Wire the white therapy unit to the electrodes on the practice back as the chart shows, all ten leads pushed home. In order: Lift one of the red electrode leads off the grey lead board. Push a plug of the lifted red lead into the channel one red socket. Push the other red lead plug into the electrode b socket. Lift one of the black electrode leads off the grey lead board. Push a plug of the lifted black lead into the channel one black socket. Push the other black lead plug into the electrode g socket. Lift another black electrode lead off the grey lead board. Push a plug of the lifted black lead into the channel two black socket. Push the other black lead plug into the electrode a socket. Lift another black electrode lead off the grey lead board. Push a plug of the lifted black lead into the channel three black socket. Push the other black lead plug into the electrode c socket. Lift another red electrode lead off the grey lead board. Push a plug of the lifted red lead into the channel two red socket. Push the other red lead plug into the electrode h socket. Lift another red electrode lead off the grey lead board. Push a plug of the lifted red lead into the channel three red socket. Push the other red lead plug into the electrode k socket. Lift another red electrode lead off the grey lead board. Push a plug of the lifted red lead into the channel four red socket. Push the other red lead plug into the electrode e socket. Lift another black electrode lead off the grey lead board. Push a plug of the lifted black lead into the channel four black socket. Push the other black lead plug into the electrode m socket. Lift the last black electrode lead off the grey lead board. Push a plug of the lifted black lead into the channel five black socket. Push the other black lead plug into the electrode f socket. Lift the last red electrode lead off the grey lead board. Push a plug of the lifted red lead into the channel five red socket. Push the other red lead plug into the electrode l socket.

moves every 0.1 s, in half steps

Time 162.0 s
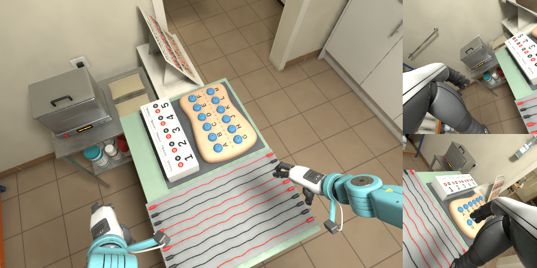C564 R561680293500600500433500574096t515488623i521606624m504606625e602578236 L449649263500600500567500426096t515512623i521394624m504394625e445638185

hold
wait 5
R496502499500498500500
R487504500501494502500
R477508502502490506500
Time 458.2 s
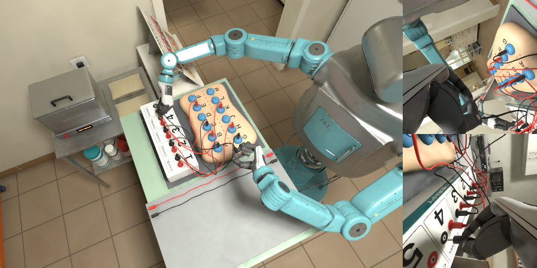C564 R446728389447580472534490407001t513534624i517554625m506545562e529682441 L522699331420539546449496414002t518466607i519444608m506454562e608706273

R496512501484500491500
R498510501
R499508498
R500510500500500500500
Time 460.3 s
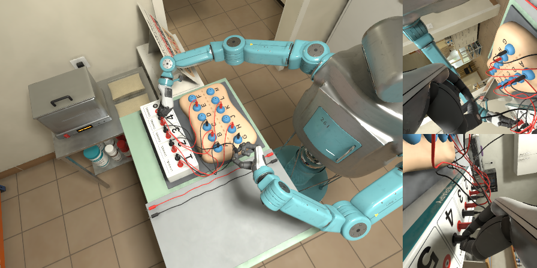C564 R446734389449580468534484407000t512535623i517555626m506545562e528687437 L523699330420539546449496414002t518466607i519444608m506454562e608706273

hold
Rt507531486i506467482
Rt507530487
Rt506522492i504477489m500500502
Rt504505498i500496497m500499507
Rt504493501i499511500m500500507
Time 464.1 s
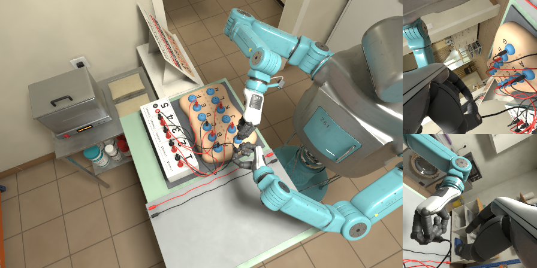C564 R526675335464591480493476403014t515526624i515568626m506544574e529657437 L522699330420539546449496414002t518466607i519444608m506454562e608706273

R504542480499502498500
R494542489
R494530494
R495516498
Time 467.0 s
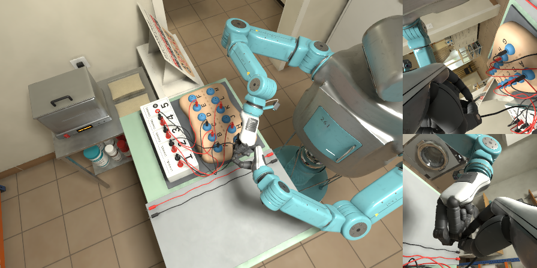C564 R523693330461591487492482402000t516536624i517557626m506544572e526662430 L522699331420539546449496414002t518466607i519444608m506454562e608706273

R500500500t502519493i503478491m500500497 Lt500491496i502510494
Rt501521492i502477490m500500497 Lt500497499i501504498
Rm500500497 Lt500501500i500499500
Rt502522492m500500497 Lt500502500
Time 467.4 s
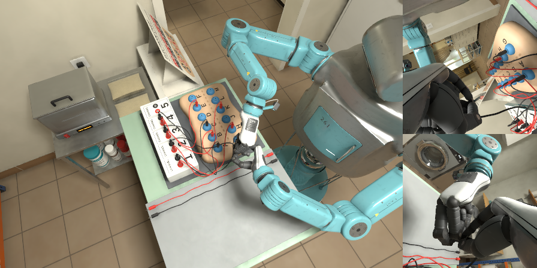C564 R523693330461591487491482402000t515536624i516557626m506544569e526662430 L522699331420539546449496414002t518466607i519444608m506454562e608706273

Rm500500497 Lt500503500i500498500
Lt500503500i500498500
Rt503522491m500500497 Lt500505500i499492499m500501502
Lt499510499i498488499m500502506
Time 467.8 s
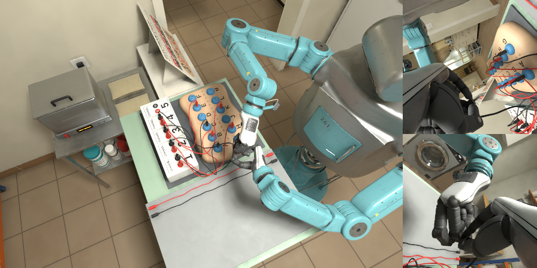C564 R523693330461591487492482402000t515536624i516556626m507544566e526662430 L522699330420539546449496414007t518470607i518440608m506455563e608706273

Lt499514500i498484499m500502507
Rm500501498 Lt497515505i498483504m500501507
Lt497515513i498482513m500500506
Lt499516516i499486517
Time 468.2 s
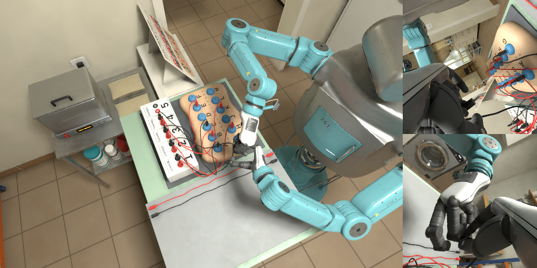C564 R523693330461591487492482402000t515536624i516557626m507545563e526662430 L522699330420539546449496414033t515486612i516420613m506457571e608706273

Lm500500503
Lt501506506i500496506
Lt501501502i500498502
Lt500500501
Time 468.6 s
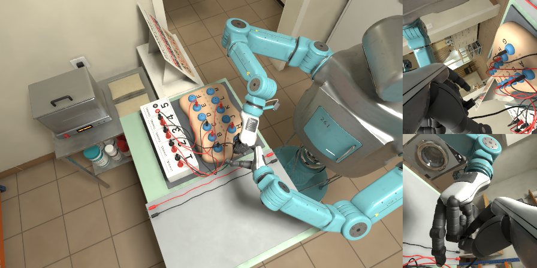C564 R523693330461591487492482402000t515536624i516557626m507545563e526662430 L522699331420539546449496414049t516498624i515410625m506457574e608706273

L502500499i500499500
L507496495
R501500502 L514494491
R499498509 L526488485
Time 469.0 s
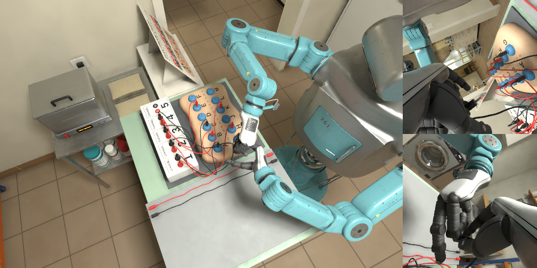C564 R523693330461591487492482402000t515536624i516557626m507545563e526662430 L524699330420539546449496414050t515498625i515409626m506457574e609706272

R496496518 L536484481
R492492537 L541488484500496494500
R490492556500496500500 L544500491500492487500
R486498575501490504500 L540512501499486479500
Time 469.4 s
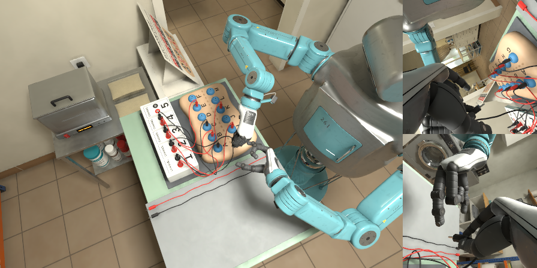C564 R522692338461591486493482402000t515536624i516557626m507545563e528663439 L532697326420543543452498412050t515498625i515409626m506457574e615708267

R484510588502486506500 L539524508499482473500e525504474
R481520598503480508500 L537528510500480470500
R481526604503476509500 L538532512500478468500
R482526606504476511500 L538532512500478468500
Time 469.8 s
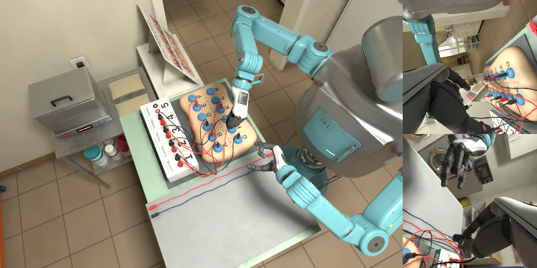C564 R518695358458589482507484402000t515536624i516557626m507545563e540670460 L541703328426559531466506406050t515498625i515409626m506457574e620709262

R480526606502474512500 L536532513500478468500
R479528605502474512500 L536532511500478468500
R477530605504474511500 L536532513500480468500
R480528606504474511500e574522548 L536532511500478468500
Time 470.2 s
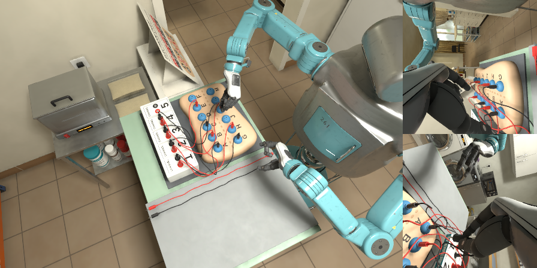C564 R514701380454585475527486405000t515536624i516557626m507545563e559674477 L549711330437575519484512402050t515498625i515409626m506457574e622709260

R480528606504474511500e567526536 L536532511499478466500
R479528605504474511500 L536532511499478466500
R479530605503474509500 L536534511500478468500
R479530605503476509500 L536534511500478468500
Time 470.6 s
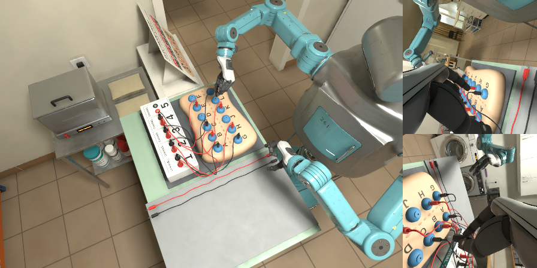C564 R509707403453582467545490411000t515536624i516557626m507545563e572679483 L557718332454588510503513401050t515498625i515409626m506457574e623710260

R480534602503478509500 L536534511500478468500
R480542594505486507500 L534532512500478468500
R481550585503492503500 L534534512500478468500
R486558570e509514501 L534534512500478468500e499504504
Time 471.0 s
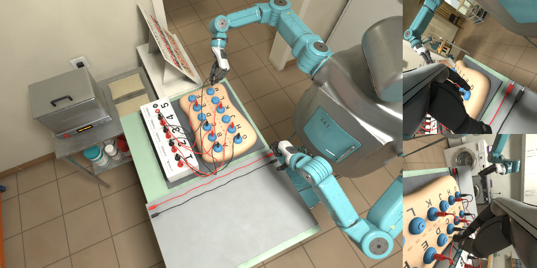C564 R505715423453580463555493417000t515536624i516557626m507545563e577681485 L565726334475597503522509403050t515498625i515409626m506457574e623711260

R491558554 L535536509500480468500e502508506
R495556534 L530538508498480471500
R497552516 L528546507500482475500
R499538504 L519558506500488483500
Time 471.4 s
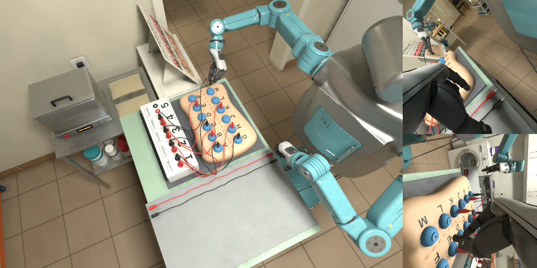C564 R504727431453580463555494417000t515536624i516557626m507545563e578683485 L573734336496600500538502407050t515498625i515409626m506457574e624714262

R500524500 L510564503499494492500
R500512500 L504554501499498496500
L502538499
L500520500
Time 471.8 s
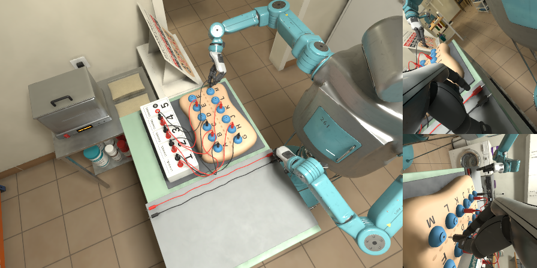C564 R504731431453580463555494417000t515536624i516557626m507545563e578683485 L575746336500600500540500408050t515498625i515409626m506457574e628719263

hold
hold
hold
R499506498501500502500 L500524500
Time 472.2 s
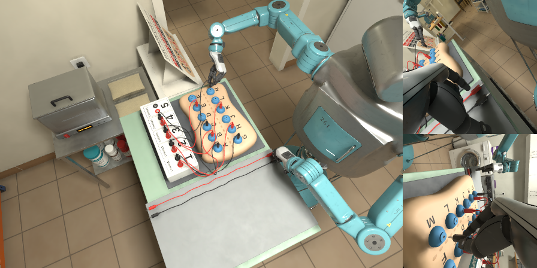C564 R504731431453580463555494417000t515536624i516557626m507545563e578683485 L574747336500600500540500408050t515498625i515409626m506457574e628719263

R499512498503500501500 L500546500502498499500
R500512500t504521492 L502548499
R500510500 L502538499500500500500
R500508500 L500524500
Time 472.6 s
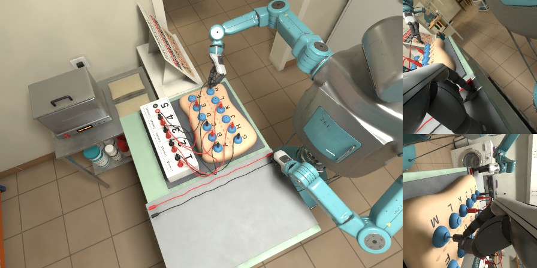C564 R504733431453580464555496417000t516536624i516557626m507545563e577683485 L575756336500600500541500409050t515498625i515409626m506457574e632723264

R500508500 L499512498
L504504488
L511502477
L514500472
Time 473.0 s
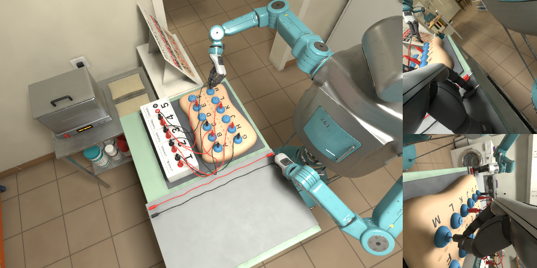C564 R504734431453580464555495417000t516536624i516557626m507545563e577683485 L576757333500600500541500409050t515498625i515408625m506457574e634723263

L512498473
L506494485t500498500i500504500
L500492500t500493500i500509500m500500498
L498494505t500488500i501513500m500500497
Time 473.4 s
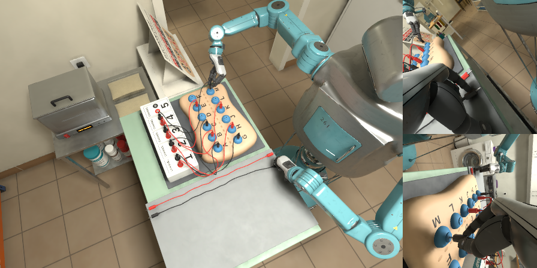C564 R504734431453580464555496417000t516536624i516557626m507545563e577683485 L577756330500600500541500409044t515494625i515414626m506457573e637722260

Lt500502500i500497500m500500501
Lm500500502
hold
hold
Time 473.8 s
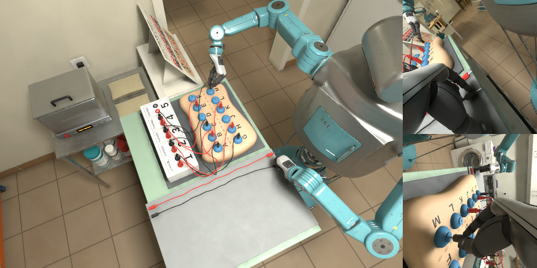C564 R504734431453580464555496417000t516536624i516557626m507545563e577683485 L577756331500600500541500409049t515497625i515410626m506457574e636722261

hold
hold
R497508499502498499500t504529487i506470485 L496500514500510500500t500498498i500505493
R497514499503498497500t505530486i507469484 L495500529500522500500t500494493i500511485
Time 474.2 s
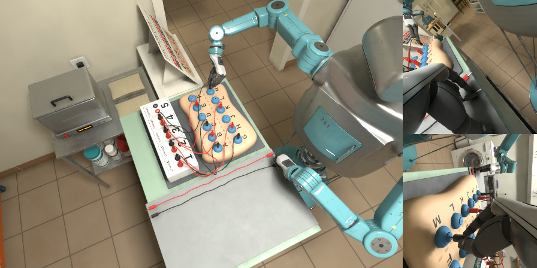C564 R504735431453581464556496417000t515536624i516556626m507545563e577683484 L577756333500600500536500407046t516496624i515413623m506457574e635722261

R498520501503500497500t505531485 L493500536500526500500t500490486i501511483
R499520503 L493502534500524500500t500489484i501509488
R499522503 L495510521500516500500t501490487i502510495
R497524503 L496520508t501488494i501510499
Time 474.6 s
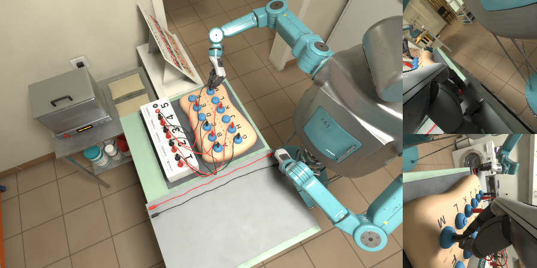C564 R504737431454581465556496417000t515537624i516557626m507545563e576683484 L576757338500600500522500402026t516483608i517427608m506457574e629722265

R497518503 L500524500t501490498i501505500
L499524498t501490499i501505500
R498510501t505529486i507467483 L497518499t500501499i501502499
R499504498 L496510501t500498498i501507497m500500497
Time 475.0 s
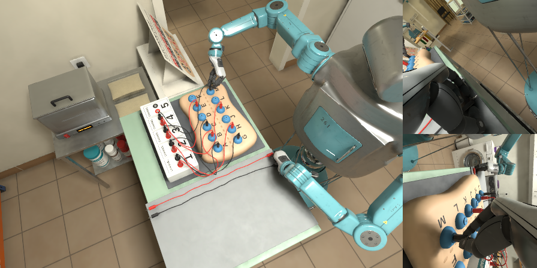C564 R504737431454581465556496417000t514537624i516557626m507545563e576683484 L576762338500600500522500403015t517475606i518433607m506457574e630724266

R499504498 L498504501t500503500i500502500m500499500
Lt500498500m500500501
Lm500500502
L498500501t501493498i501506498m500500499
Rt503523490i505475488 Lt501492498i501508497m500500497
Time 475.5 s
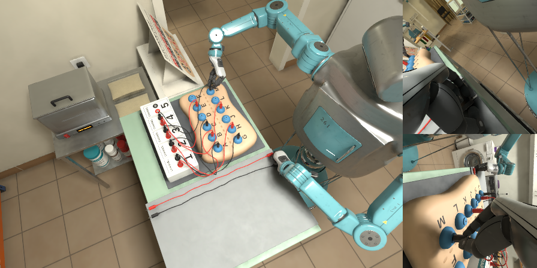C564 R504737431454582465556496417000t515536624i516556626m507545563e576683484 L576762338500600500522500403012t517473606i518436607m506457574e630724266

Rt501508497i502491497 Lt501493498i501508497
Rt500499500i500501500 Lt501494498i501506498m500500497
Rt500499500 Lt500496499m500500497
Rt500499500i499502500 Lt500498500i500502501m500500497
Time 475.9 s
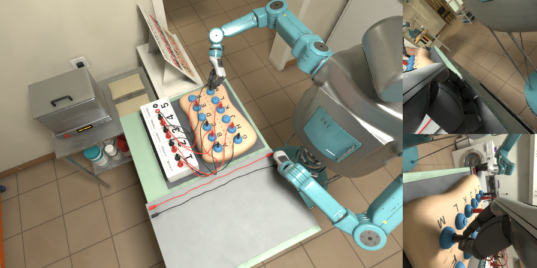C564 R504737431454582465556496417003t514534624i516558626m507545563e576683484 L576762338500600500522500403003t518467604i519442605m506456570e630724266

R498502501t500498500i499502500 Lt500500501i500501501m500500497
Rt500495500i499506499m500500502
Rt501488500i499513499m500501504 Lm500500499
Rt501491500i500510499m500499507 Lt500498500i500503500m500500501
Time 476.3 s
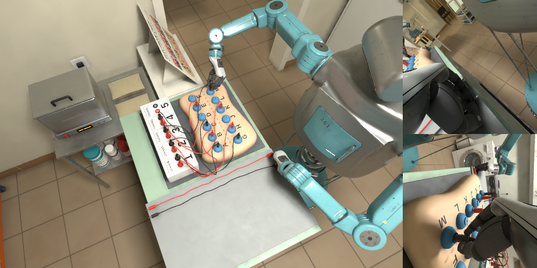C564 R504738431454582465556496417010t514529624i515564625m507545564e576683484 L576762338500600500522500403003t518467605i519442606m507456567e630724266

Rt501495500i500506500m500497506
Rm500499506
Rm500499504
hold
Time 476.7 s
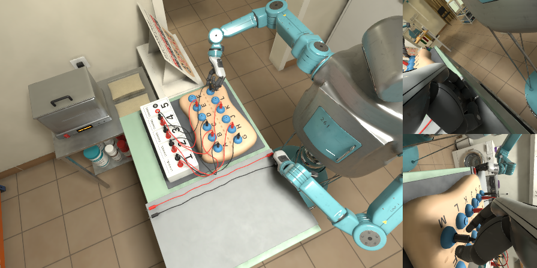C564 R504738431454582465556496417018t515524624i515570625m507543572e576683484 L576761338500600500522500403002t518466606i519442607m507457568e630724266

R500496500m499500502
R503492501
R503486503
R503478503
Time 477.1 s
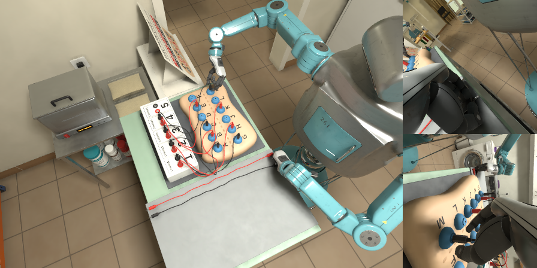C564 R504736431454582466556496417017t515524624i515570625m506543573e576683484 L576761338500600500522500403002t518466606i519442607m507456568e630724266

R506466504 L500500500
R508456506 L500494500
R508446506 L500484500t500497499i501504499
R508438506 L499472498499500503500
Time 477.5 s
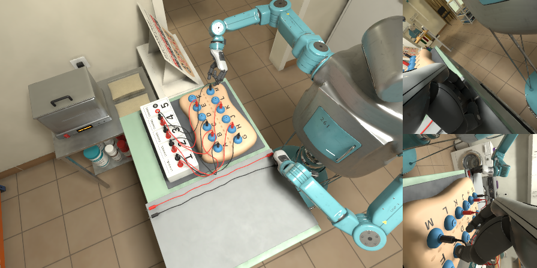C564 R506727432454582466555496417017t515524624i515570625m506543574e579682485 L575760338500600500523500403002t518466606i519443607m507456568e629723266

R511436501 L494458496498502507500t500496499i501505498
R514440493 L488446489498502511500t500495498i501506497m500500499
R517454475 L480428484496504520500
R519470457e503506501 L474416479497504527500t500493497i501507497m500499498
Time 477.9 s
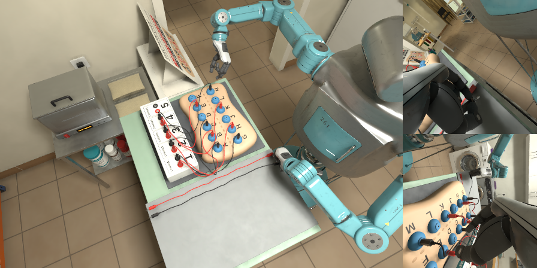C564 R509714430454582466555496417017t515524624i515570625m506543574e581681486 L573748336491600498521500402001t518466606i519443608m507456568e627718263

R523488439501500502500 L471410478496504531500
R525500426 L471410476496504531500t500492496i501508496m500499498
R527504419 L471406476496504531500
R527506419 L473404476496506531500t501490495i502509494m500500498
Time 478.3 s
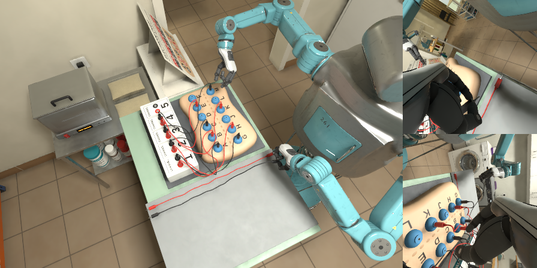C564 R514713415453582466555498417017t515524624i515570625m506543574e580681486 L566728331468595496518502402002t518466606i518444608m507455566e625710259

R525508419 L475400477495506529500
R525506419499498503500 L476398474495504527500
R522506418 L476398474495504527500i502510494m500500498
R521506419 L476400474495504529500
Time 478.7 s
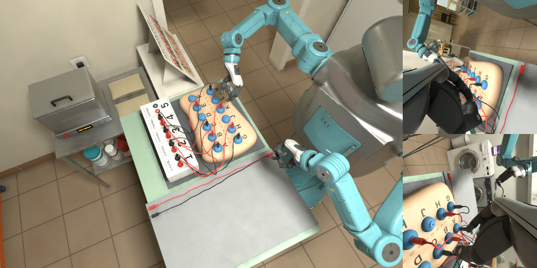C564 R519714398452581466556498417017t515524624i515570625m506543574e574679484 L560706326449586495513502401002t518466606i519444608m507455564e622700255

R519506419 L474398475497504528500
R518506418499500503500 L474398475497504527500
R517506416 L477398476497504527500
R517506416 L477398476495504529500
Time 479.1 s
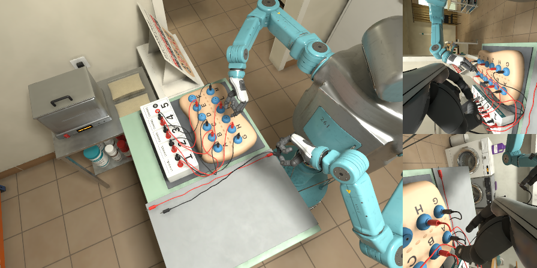C564 R522716380452581466556499417017t515524624i515570625m506543574e561676479 L554684320432573494510501400001t518466606i520444608m507455563e620689253

R519506415 L476398474495504529500
R522506412 L476400474497504527500
R524506411501500502500 L478404478498502524500
R526506411e426490426 L481410483498502520500
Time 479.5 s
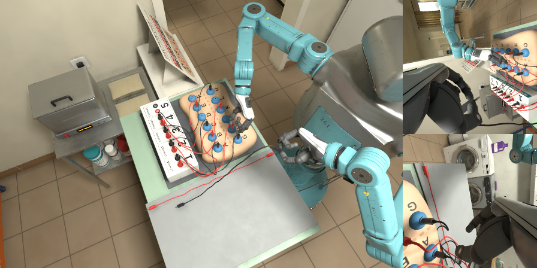C564 R527717361451581466556499417017t515524624i515570625m506543574e545675467 L548662315419559495507500400001t518466607i520444608m507455563e618680253

R529506414 L490418491498502513500
R532506415 L494428496
R534508416 L494442496499500503500
R533508419499500503500 L490452497
